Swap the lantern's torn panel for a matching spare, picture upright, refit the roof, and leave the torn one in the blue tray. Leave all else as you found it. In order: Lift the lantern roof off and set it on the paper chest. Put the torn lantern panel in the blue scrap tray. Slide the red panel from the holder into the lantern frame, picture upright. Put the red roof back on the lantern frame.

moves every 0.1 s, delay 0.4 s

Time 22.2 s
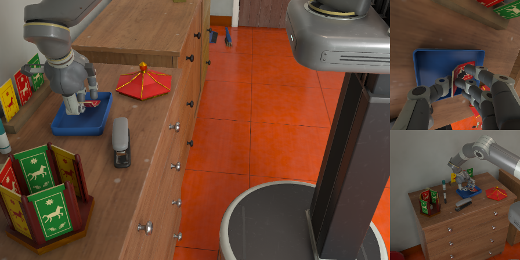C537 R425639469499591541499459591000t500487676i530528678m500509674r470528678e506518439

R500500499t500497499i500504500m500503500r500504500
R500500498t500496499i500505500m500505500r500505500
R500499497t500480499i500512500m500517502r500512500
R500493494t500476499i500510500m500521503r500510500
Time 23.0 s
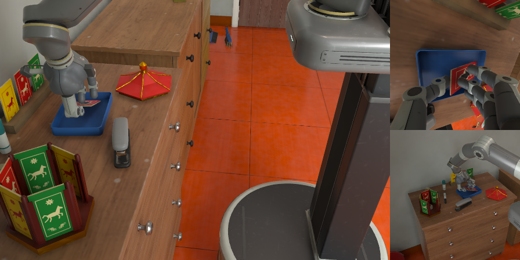C537 R425638468500591541499459591021t500475676i530537678m500520675r470536678e506518439

R487471508498485499500i500494500r500495500
R485481508498483499500
R484489508499482500500
R485493508498482500500
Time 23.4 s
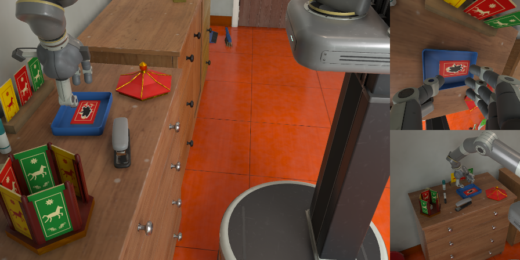C537 R423625467496592540493460591045t500465676i530537678m500533678r470537678e509511439

R484494508498483499500
R484495508498483499500
R484496508498482499500
R484495508498482499500
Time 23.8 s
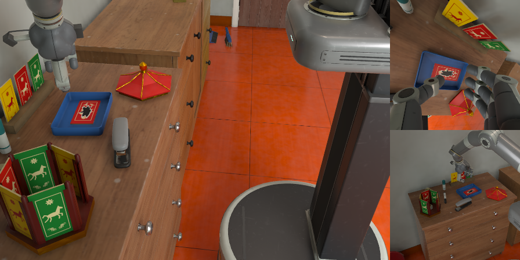C537 R416618470487593535468463587045t500465676i530533678m500533678r470533678e510503446

R484494508498483499500
R484495508498483499500
R484496508498482499500
R484495508498482499500
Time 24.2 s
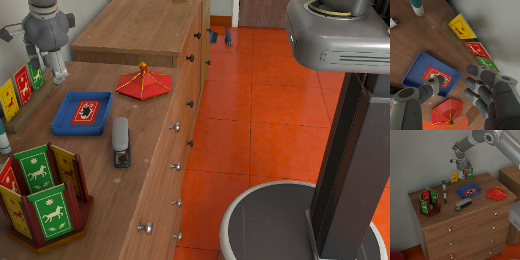C537 R409615473481594528445466576044t500465676i530533678m500533678r470533678e508501454

R484495508498483499500
R484495508498483499500
R484495508499483498500
R483495508499482498500
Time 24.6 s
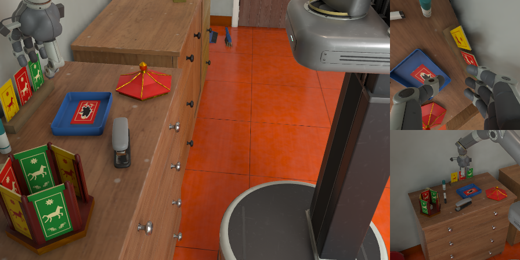C537 R402613476476595520426469559044t500465676i530533678m500533678r470533678e506500464

R484496508499482498500
R485498508499483499500
R485501507499485499500
R489508505499490499500
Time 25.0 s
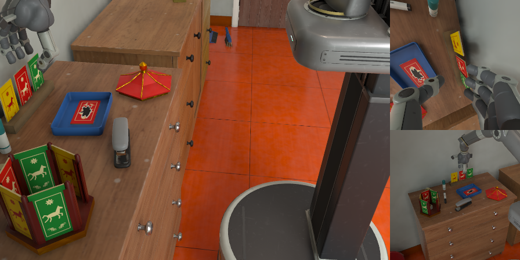C537 R394611480475596512412472538044t500465676i530533678m500533678r470533678e502503473

R495513503499495499500
R499509501500498500500
R500502500
hold
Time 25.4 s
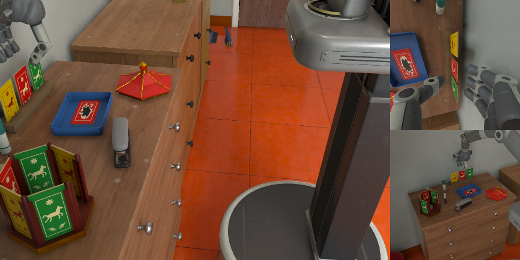C537 R388611483475597504404475516044t500465676i530533678m500533678r470533678e498509481

hold
R500505500t500504500i500496500m500496500r500496500
R500512500t500502500i500499500m500499500r500499500
R500518500t500506499i500497500m500498500r500497500
